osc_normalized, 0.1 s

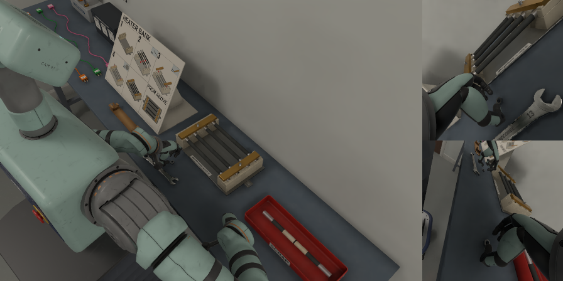R 260 -253 12, 0 0 -100, 75 67 0, 14, tips 14 21 90, 14 58 91, 5 36 62. L 335 73 12, 0 0 -100, -100 1 0, 14, tips 14 -21 90, 14 -58 91, 5 -37 62. Base. Camera -108 -540 1011, 46 44 -77, 68 -74 -1

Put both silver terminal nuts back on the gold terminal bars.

[0.000, 0.000, -0.031, 0.000, 0.000, 0.000, 0.73, 0.000, 0.000, 0.000, 0.000, 0.000, 0.000, 0.000, 0.000, 0.000, 0.000, 0.001, -0.029, 0.000, 0.000, 0.000, 0.72, 0.000, 0.000, 0.000, 0.000, 0.000, 0.000, 0.000, 0.000, 0.000, 0.000, 0.000, 0.000]
